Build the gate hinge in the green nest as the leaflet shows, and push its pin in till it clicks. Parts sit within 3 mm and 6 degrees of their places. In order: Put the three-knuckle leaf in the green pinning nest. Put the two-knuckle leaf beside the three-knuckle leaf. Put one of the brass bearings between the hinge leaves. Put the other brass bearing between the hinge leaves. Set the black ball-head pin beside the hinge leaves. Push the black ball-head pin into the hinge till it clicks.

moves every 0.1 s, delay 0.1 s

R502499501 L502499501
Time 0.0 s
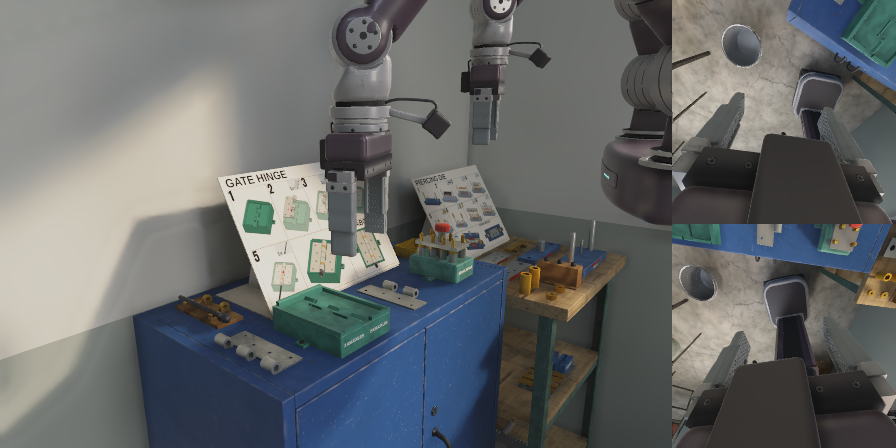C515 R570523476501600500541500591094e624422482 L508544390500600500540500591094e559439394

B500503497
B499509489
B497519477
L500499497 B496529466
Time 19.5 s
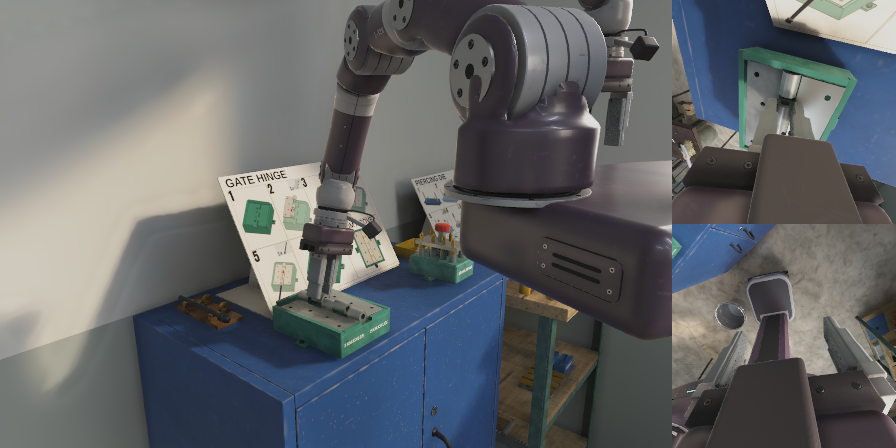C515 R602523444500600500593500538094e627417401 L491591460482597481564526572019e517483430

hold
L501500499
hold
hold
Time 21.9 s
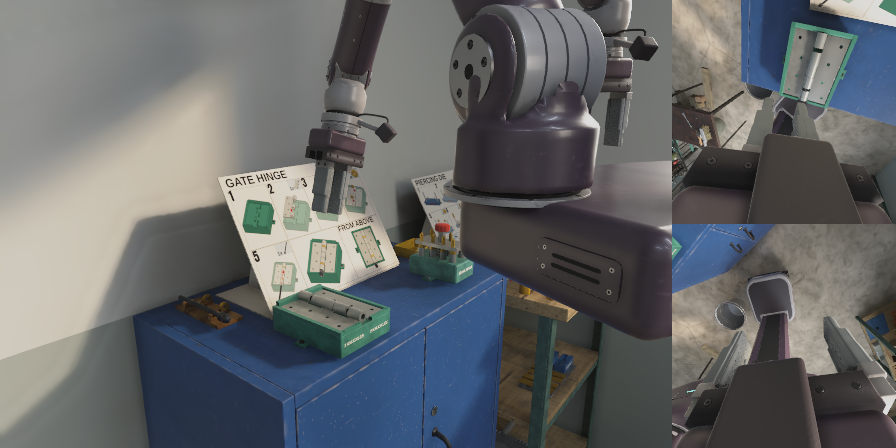C515 R602523445500600500593500538094e627417401 L496547449482597482565525572027e524445412

hold
hold
hold
hold
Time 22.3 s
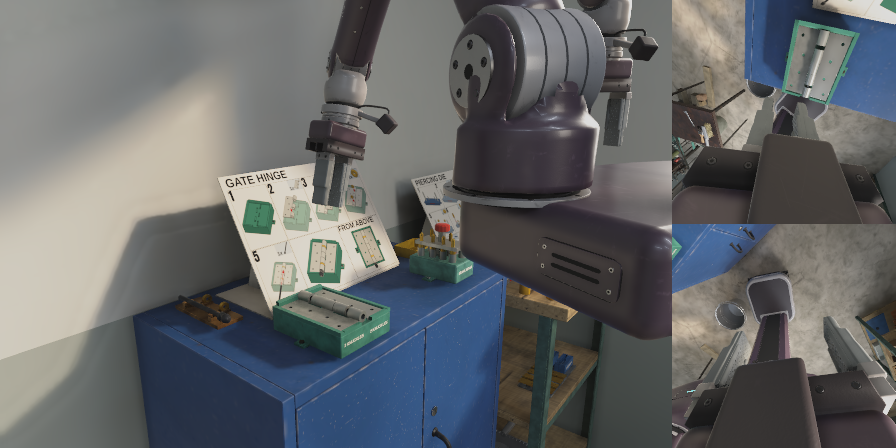C515 R602523445500600500593500538094e627417401 L496545449483597481565525572027e524443411

hold
hold
L500499499
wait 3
R500502499 L500501499
R501507499e500508500 L501506499e499505503
R501514499e501516499 L501514499e499513503
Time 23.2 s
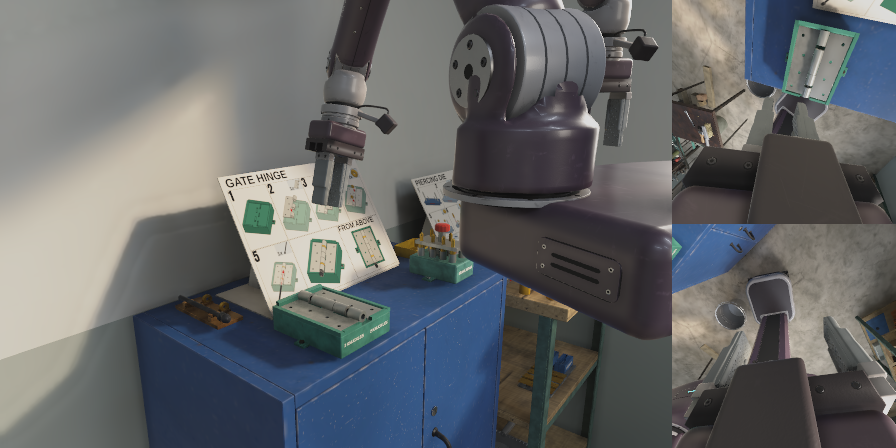C515 R602523445500600500593500538094e626417401 L496545449483597481565525572027e524444411

R500520499e500521499 L501521498e499521502
R500525499e499521503 L500525498e499524502
R501525498e498521503 L500525498e499524502
R501522498e499520501 L500522499e499522501
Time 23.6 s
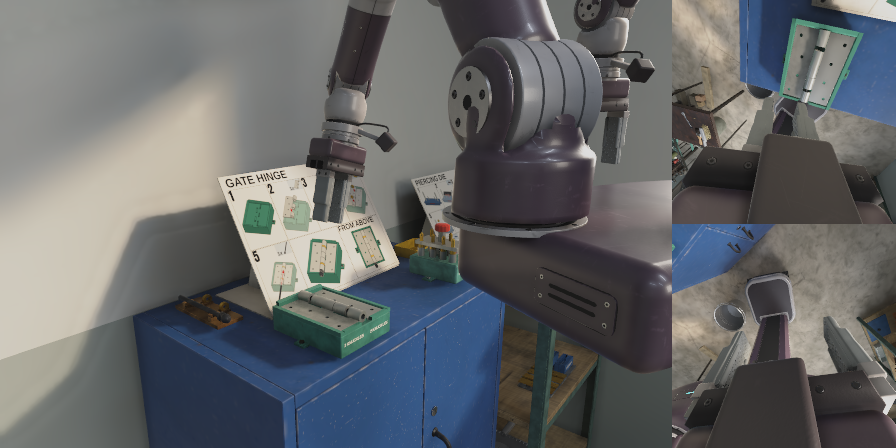C515 R602532445500600500593500538094e626425402 L496553449483597481565525572027e524451412

R500520499e500520500 L501519499e500521501
R500520499e500521500 L501519499e500521501
R501520499e500521499 L501520499e500522500
R501519499e501521499 L500520499e500522500
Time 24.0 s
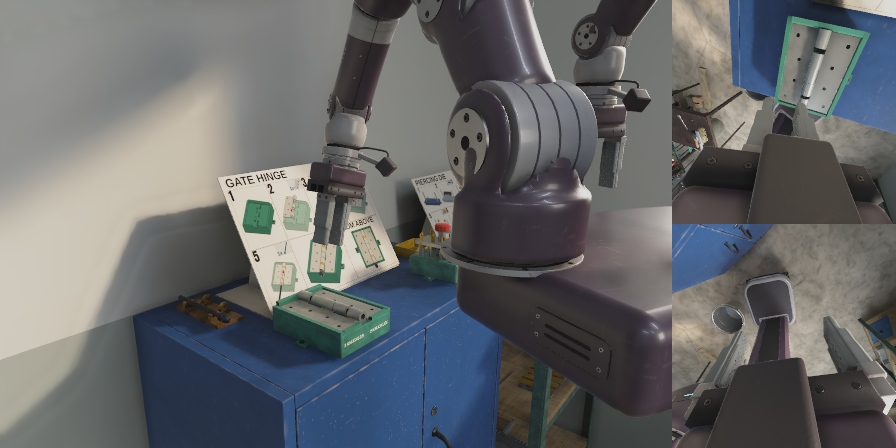C515 R602541445500600500593500538094e626434402 L496563448483597481565525572027e524460412

R500520499e500521500 L500520499e499522500
R500521499e500521500 L500520499e499521501
R500520499e500521499 L501519499e500521500
R501519499e501521499 L501520499e500522500
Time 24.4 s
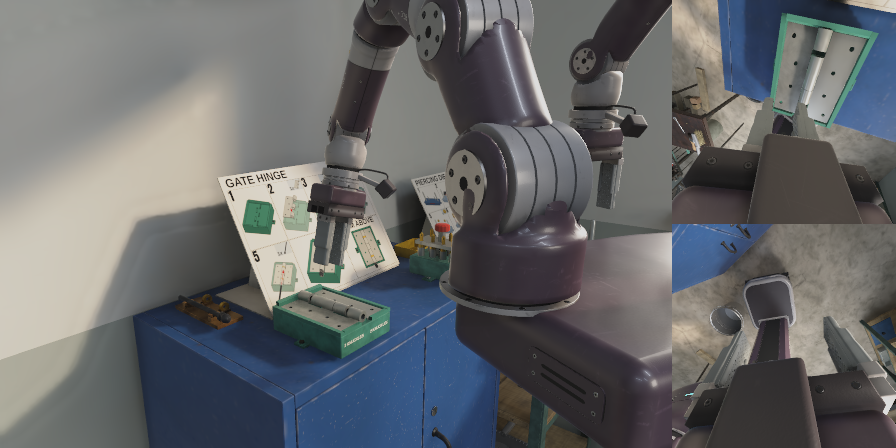C515 R602550445500600500593500538094e626443402 L496572449483597481565525572027e524469412

R501518499e501520498 L501518499e500521499
R501513499e502519495 L500513499e500517498
R500506499 L500505499e500509498
hold
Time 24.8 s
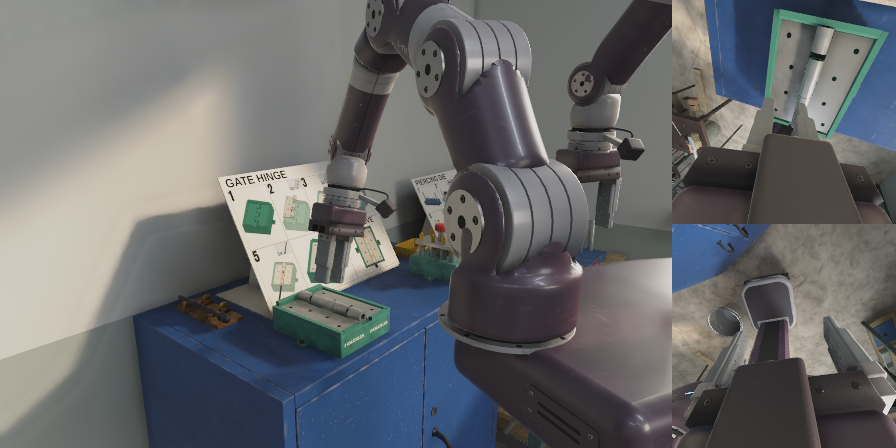C515 R602558445500600500593500538094e627451401 L496579449483597481565525572027e524477412

hold
hold
hold
L491500503
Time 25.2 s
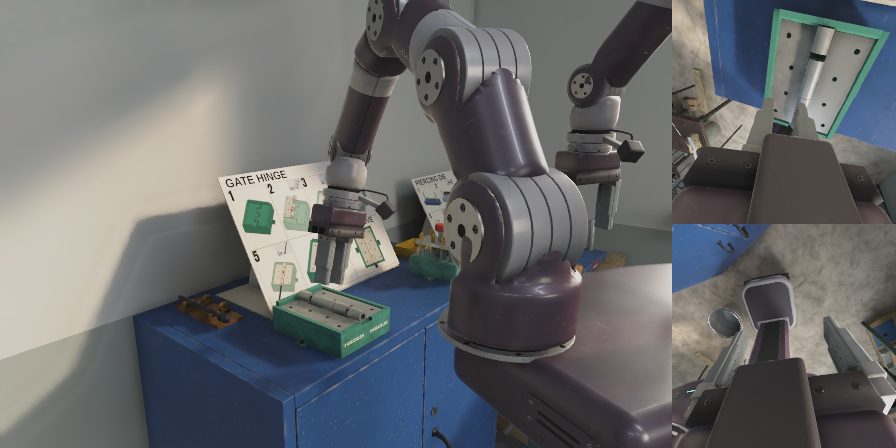C515 R602558445500600500593500538094e627452401 L496579448483597481565525572027e524478411

L481499507501500500496
L468499512504500499500
L459499517507500499500
L452502519513500498500
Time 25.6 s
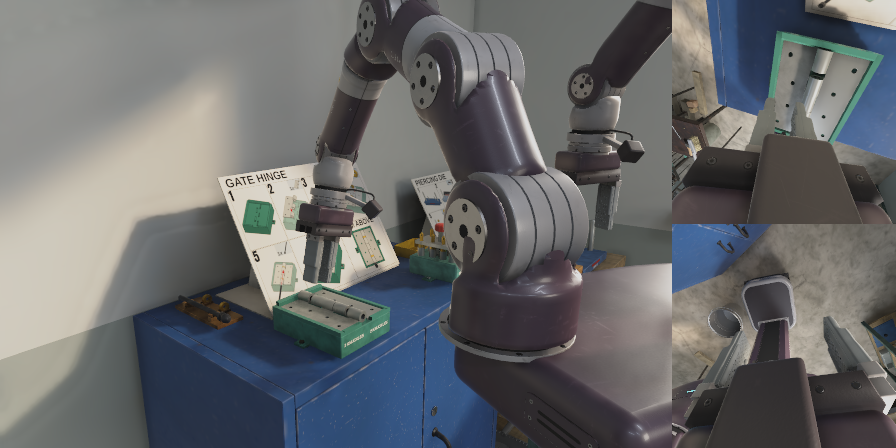C515 R602558445500600500593500538094e627452401 L489579451483597483565523573023e520480412

L450503521518500498500
L448503522520500498500
L448503522520501498500
L450504522520501498500
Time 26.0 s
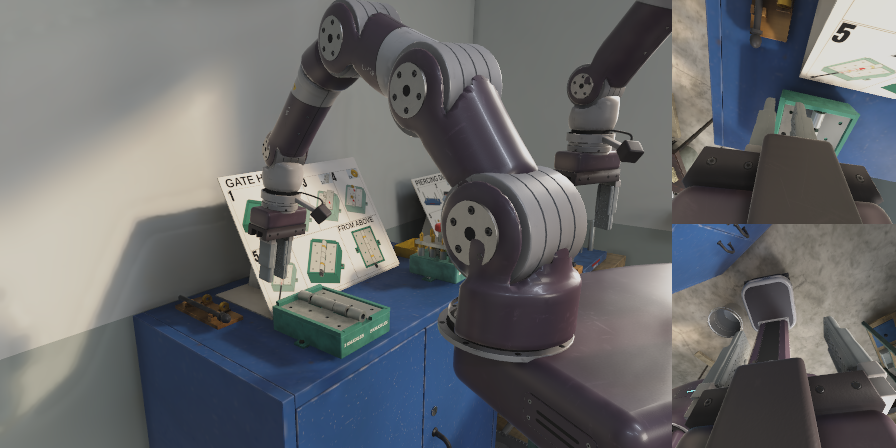C515 R602558445500600500593500538094e627452401 L468581460486599505565505576023e508484410

L453505522519500499500
L464512519514500500500
L477518515509500500500
L489519511505500500500
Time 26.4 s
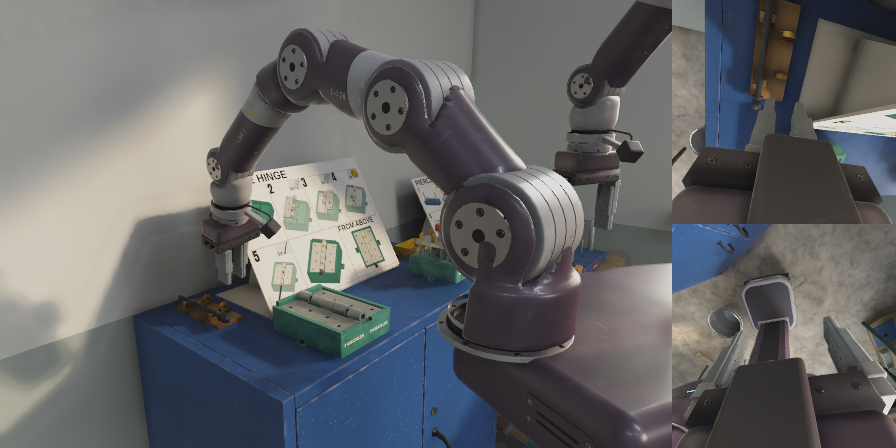C515 R602558445500600500593500538094e627452401 L448584468488595528565486574023e496493409

L496516508
L500509504
hold
hold
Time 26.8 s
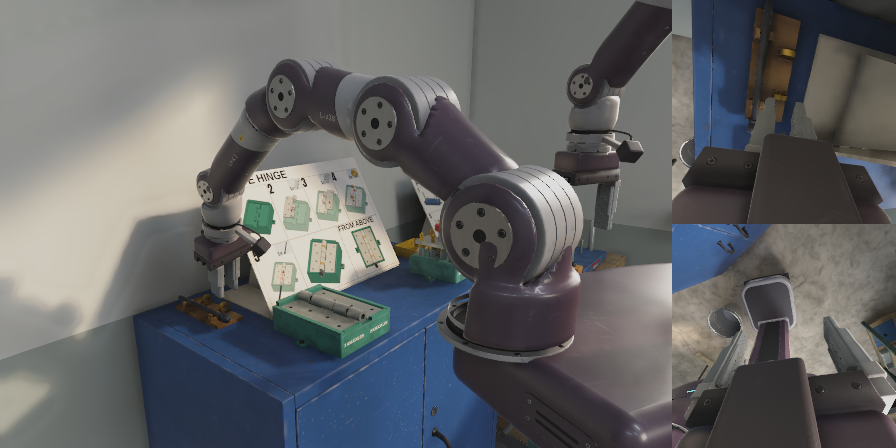C515 R602558445500600500593500538094e627452401 L445591471489594532565483574023e493500411

hold
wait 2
L501499500
hold
hold
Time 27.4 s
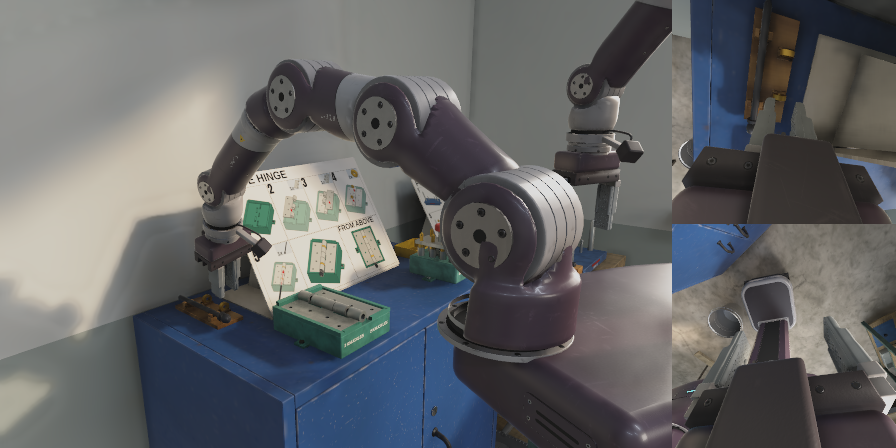C515 R602558445500600500593500538094e627452401 L445591472488594532565483574023e493500411

hold
L498505501
L494511503501501501500
L494514505
L496514505
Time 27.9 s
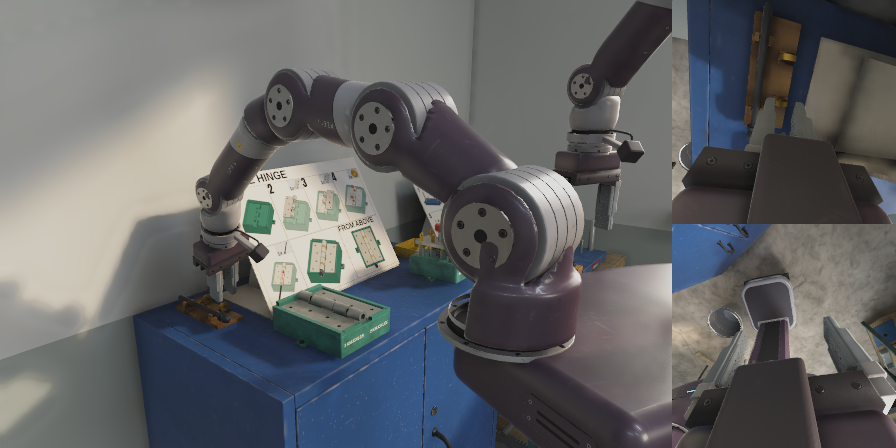C515 R602558445500600500593500538094e627452401 L443594473488594533566483573023e492503412

L499513504
L500511503
L500506502
hold
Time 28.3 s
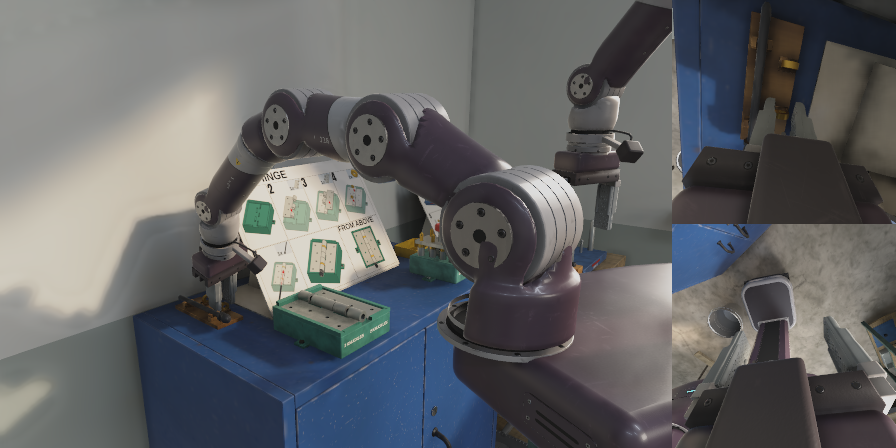C515 R602558445500600500593500538094e627452401 L442600475488594533566483573023e490509413

hold
hold
L501500499500500500494
hold
hold
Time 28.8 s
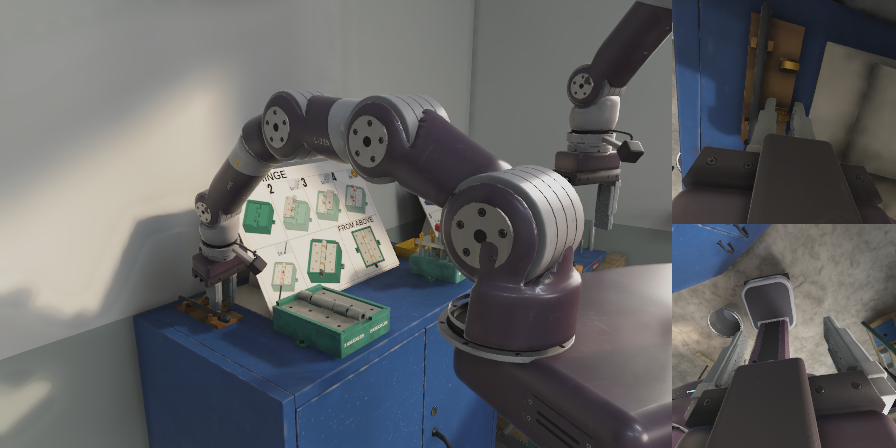C515 R602558444500600500593500538094e627452401 L442600475488594533566483573019e490510413

hold
L502493499
L502482498
L507474487
L515473469
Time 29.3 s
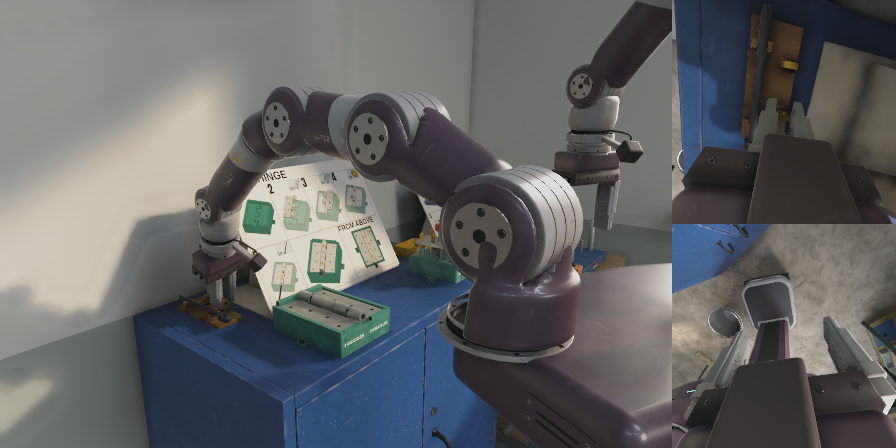C515 R602558445500600500593500538094e627452401 L442597474488594533566483573019e491507413

L526477456499500500500
L534482452497500500500
L544485458495500500500
L552485469494500500500
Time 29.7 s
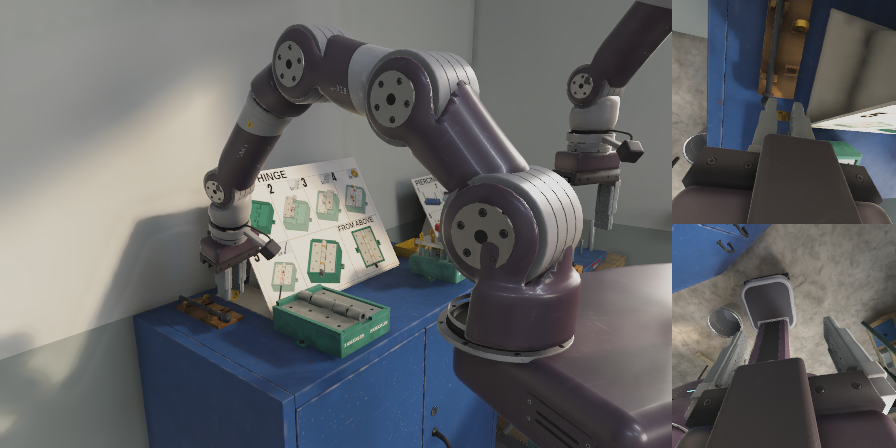C515 R602558444500600500593500538094e627452401 L452588459487594532566484573019e497489404

L558484480493500500500
L561484486492500500500
L562485489491501500500
L562487490491501500500
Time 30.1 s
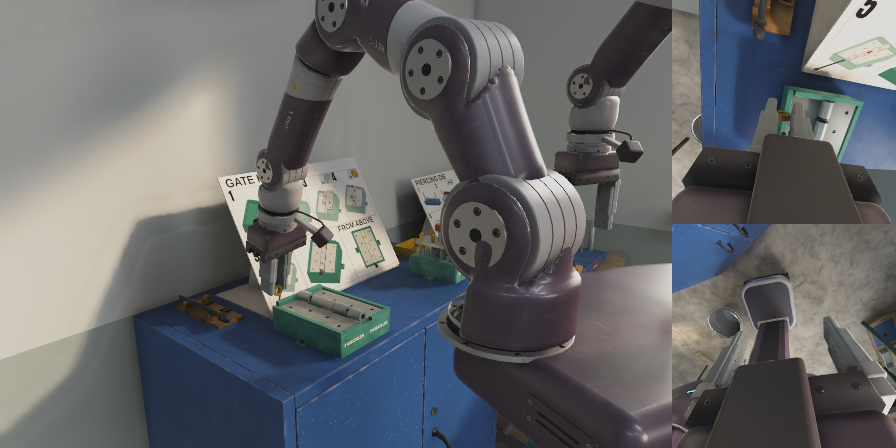C515 R602558445500600500593500538094e627452401 L475582451486596524566491575019e511475400

L556495492493500500500
L546506494494500499500
L532514496496500499500
L517519497
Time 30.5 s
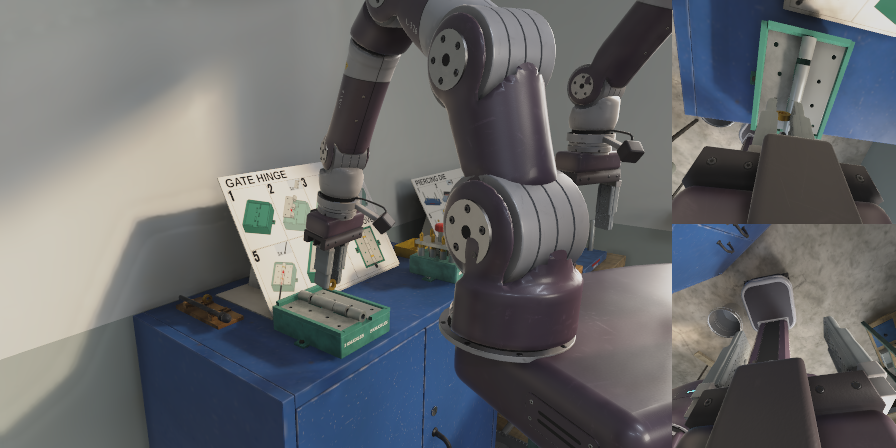C515 R602558444500600500593500538094e627452401 L498580448486598514566499575019e524470400

L507516498499500499500
L502508499
hold
hold
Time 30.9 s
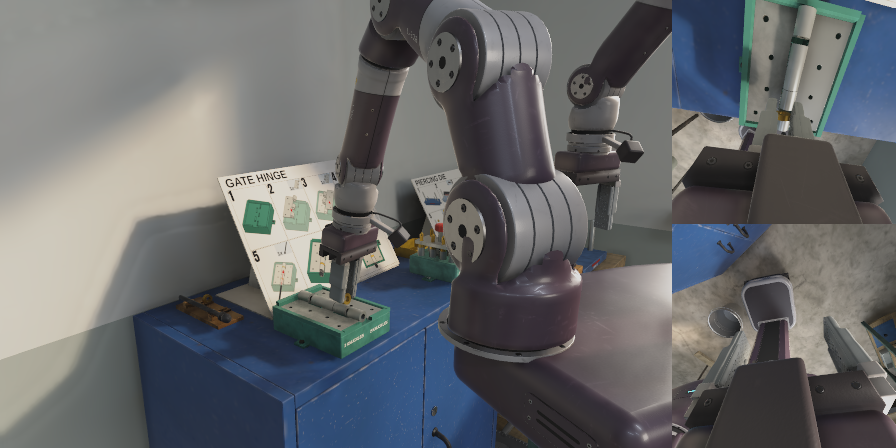C515 R602558445500600500593500538094e627452401 L502586448487598512566500575019e525473404

hold
L504498500500501500500
L507498501
L505500500499501500500
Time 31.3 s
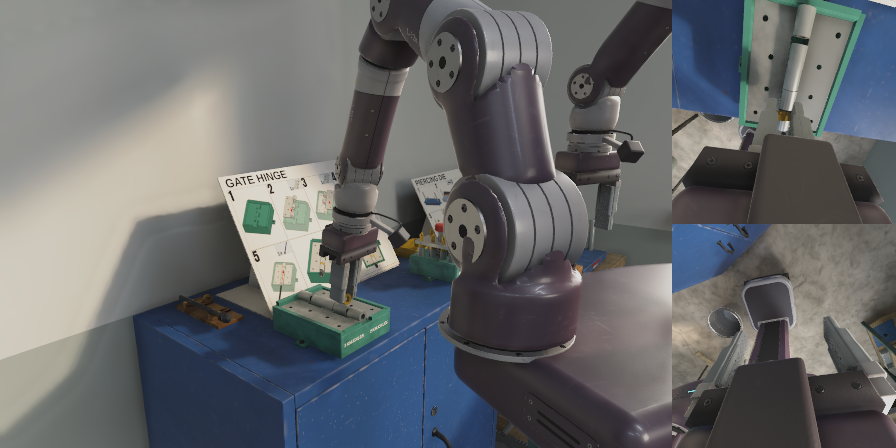C515 R602558445500600500593500538094e627452401 L502586448487599512567500575019e525473404

L502503499
L501504499
L500504500
L499502501
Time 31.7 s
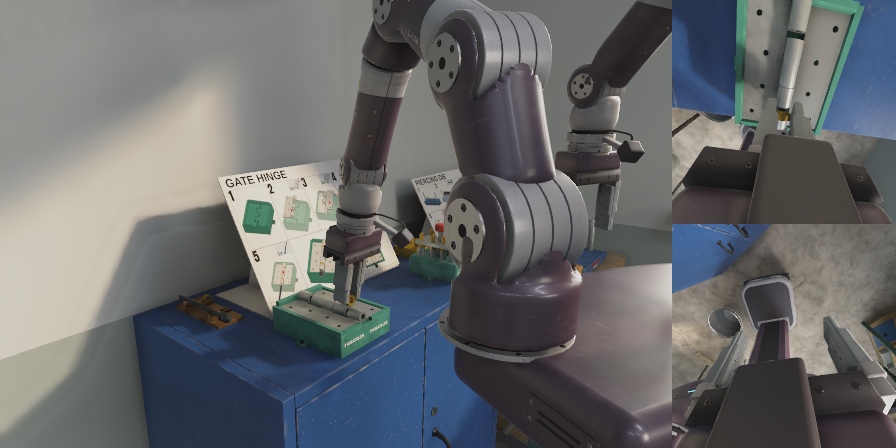C515 R602558445500600500593500538094e627452401 L504587448488599511567500574019e526474405

L497501502501500501500
L498502500504500504500
L501503498506500506500
L503501498505500504500
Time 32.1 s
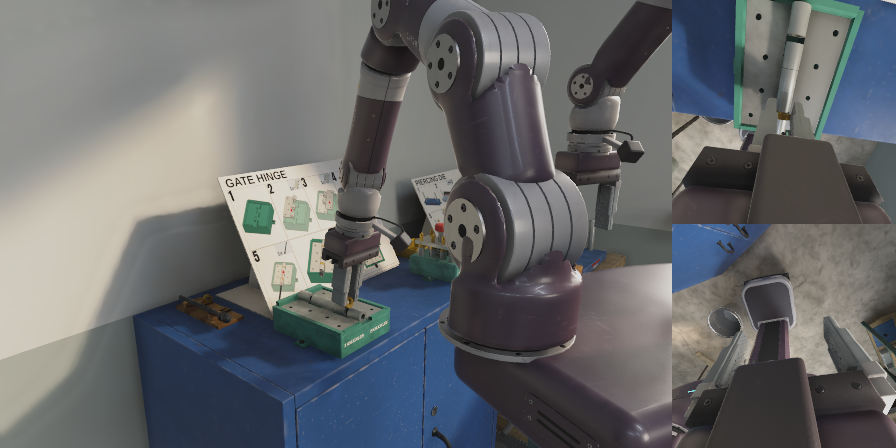C515 R602558445500600500593500538094e627452401 L503588449485598513567500574019e526475405

hold
hold
hold
hold
hold
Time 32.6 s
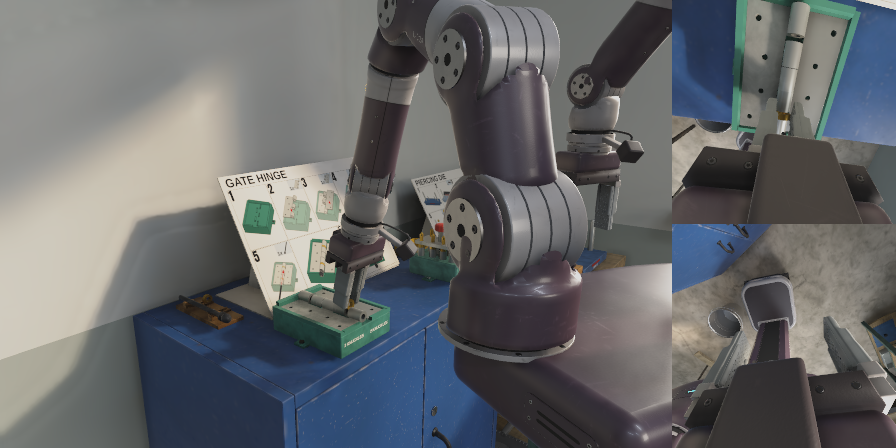C515 R602558445500600500593500538094e627452401 L503589449482597517567500574019e527475404

L500499498
hold
hold
hold
L501501499503500503500
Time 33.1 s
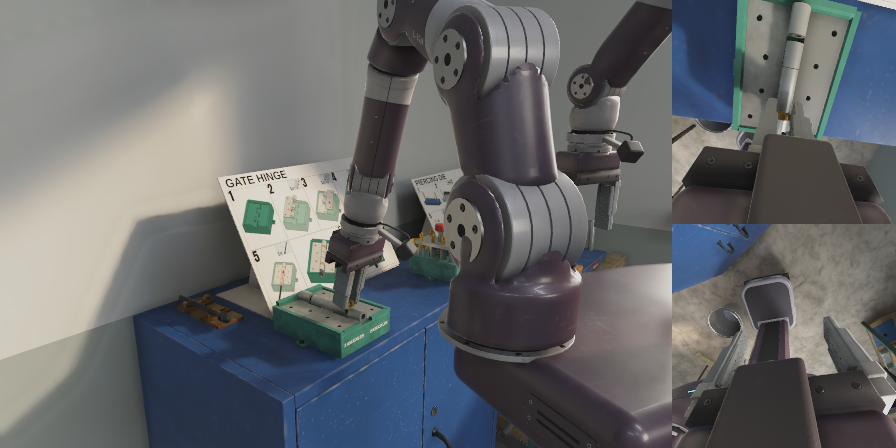C515 R602558445500600500593500538094e627452401 L503589449482597517567500574019e527475404

L501502499505500506500
L502503499505500506500
L502504499504500504508
hold
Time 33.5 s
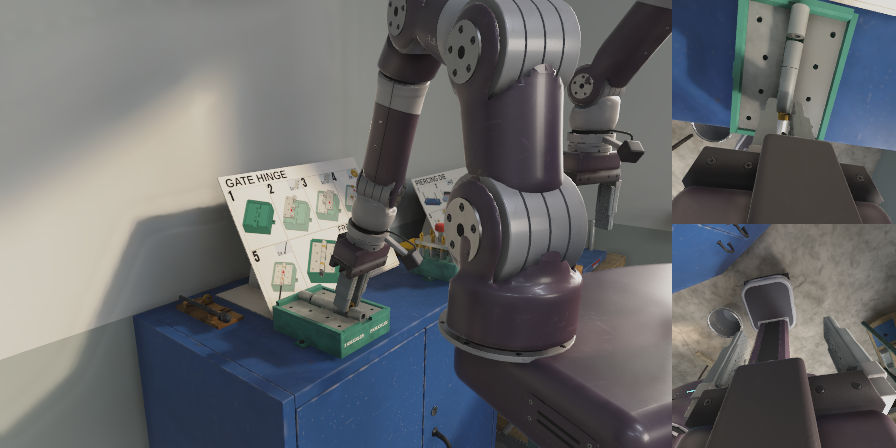C515 R602558444500600500593500538094e627452401 L504590449475594522567500574019e530478400

hold
hold
hold
L500499499
hold
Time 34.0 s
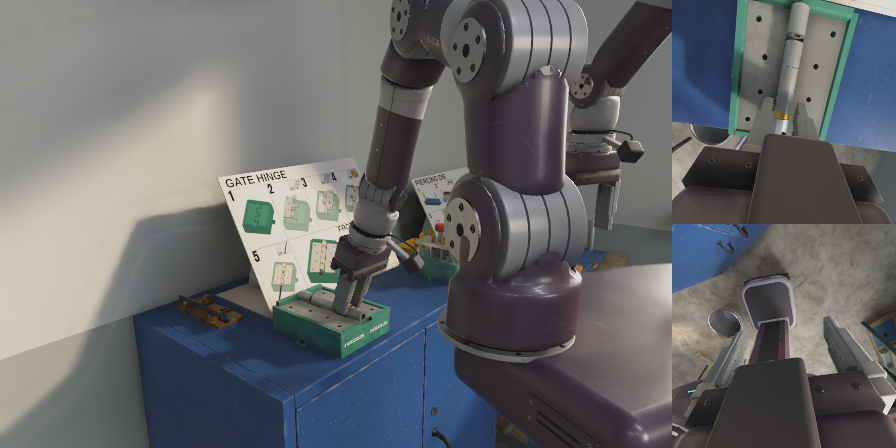C515 R602558445500600500593500538094e627452401 L504591449474594523567500574027e530479399

hold
L503488496
L503477495501500500496
L489471501502499500500
L471472508503499499500
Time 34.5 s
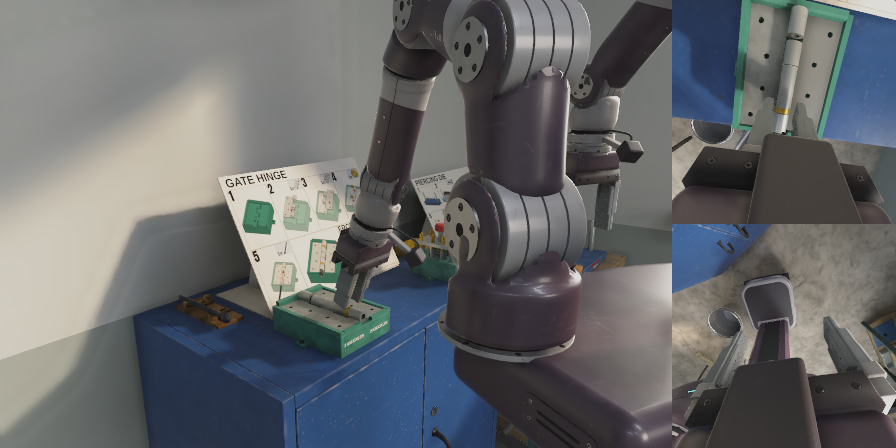C515 R602558445500600500593500538094e627452401 L504586448474594524567500574023e531475396

L455482517503500498500
L447493523504500498500
L443499525504499499500
L442498525505499500500
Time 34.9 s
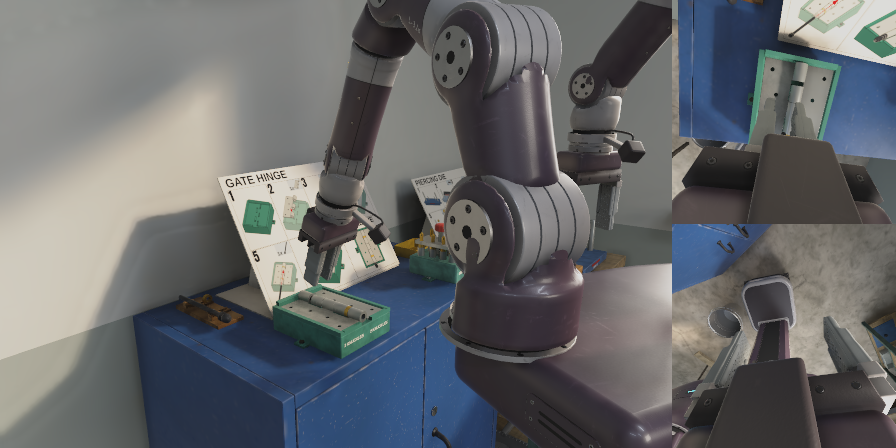C515 R602558444500600500593500538094e627452401 L488579453476593528567495574023e522471400

L443497524505500500500
L444498524505500499500
L444499526505500499500
L445500527505500500500
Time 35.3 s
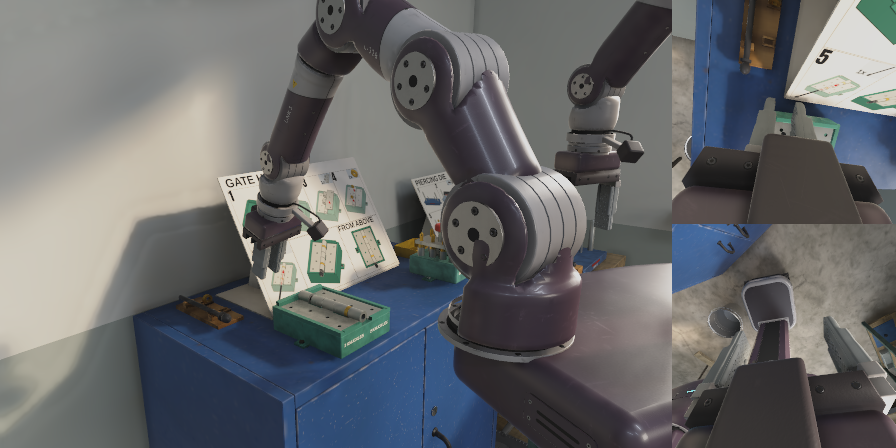C515 R602558445500600500593500538094e627452401 L464578463478592533566489574023e508478405

L449504527505499500500
L456509526504499500500
L467515522503500500500
L478520518502500500500
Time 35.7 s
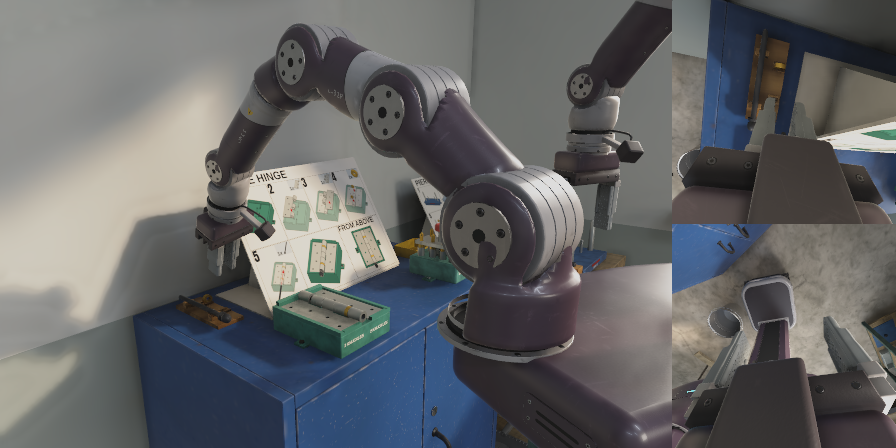C515 R602558445500600500593500538094e627452401 L442581474479590538565484574023e495493409

L488521514
L494518511
L499510506
L501502502501500501500
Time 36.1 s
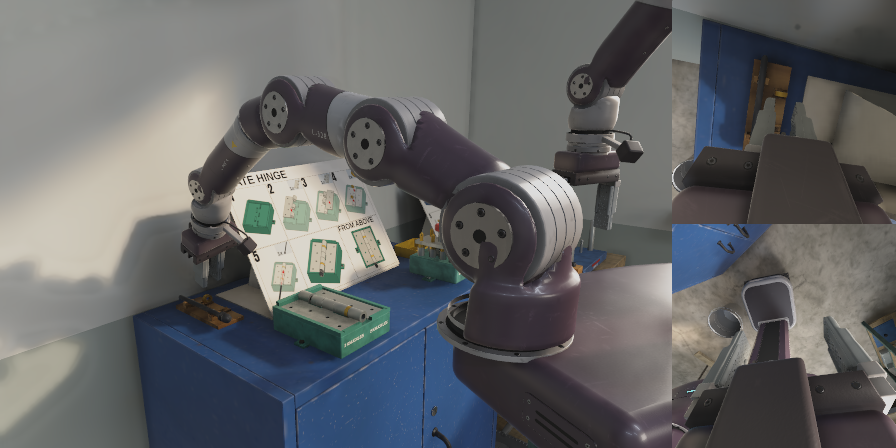C515 R602558445500600500593500538094e627452401 L434589480479590540565483574023e490506413

hold
hold
hold
hold
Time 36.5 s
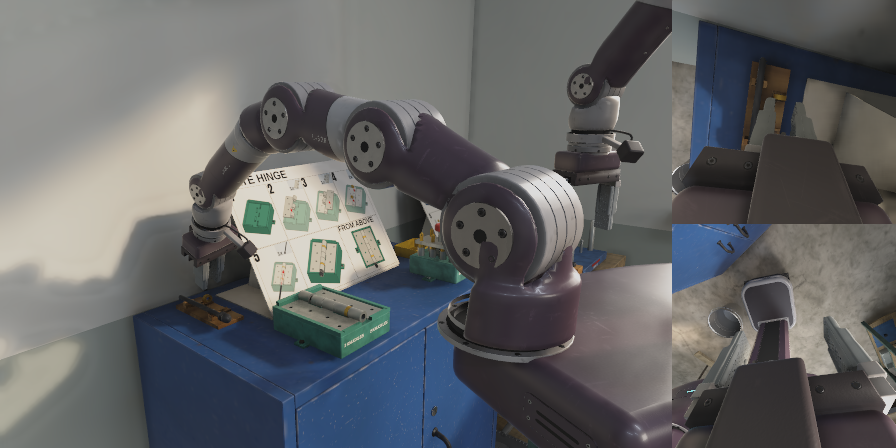C515 R602558444500600500593500538094e627452401 L434590481479589540566482573023e490507413

hold
L502499500
hold
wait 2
L497506502
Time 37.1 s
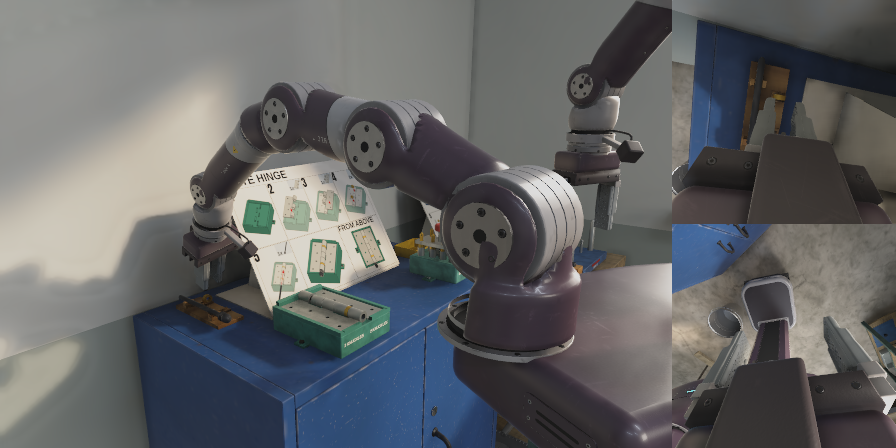C515 R602558445500600500593500538094e627452401 L434590481479589540566482573023e490507414

L494513505
L494517506
L494516506
L496514505
